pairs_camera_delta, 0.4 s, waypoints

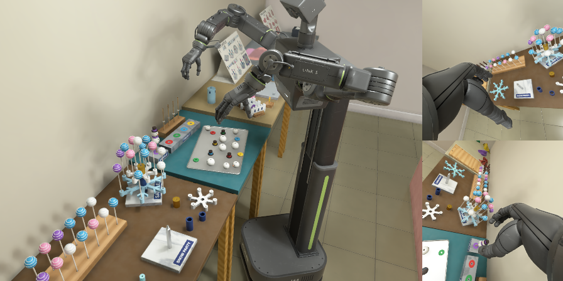R -82 -290 1530, -1 83 56, -73 38 -57, 50, tips 13 9 105, 20 71 106, 5 73 105, -8 34 55, -18 33 50. L 70 -72 1057, 0 83 56, 99 -9 15, 81, tips 13 10 103, 18 -89 104, 3 -90 105, -11 -90 102, -24 -88 86. Base. Camera 1058, 0 -83 -56

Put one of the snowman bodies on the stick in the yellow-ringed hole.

R: position x=+58 y=+40 z=+61 rotation rx=+0.0 ry=-31.2 rz=-21.6 grip=+2 thumb thumb_x=+0 thumb_y=-2 thumb_z=+0 index index_x=+0 index_y=+1 index_z=+0 middle middle_x=+0 middle_y=-1 middle_z=+0 ring ring_x=+0 ring_y=+0 ring_z=+1 little little_x=+1 little_y=+0 little_z=+0 | L: position x=-1 y=+1 z=+0 rotation rx=+0.1 ry=+0.0 rz=-0.1 | base forward=+0 left=+0 turn_left=+0.0
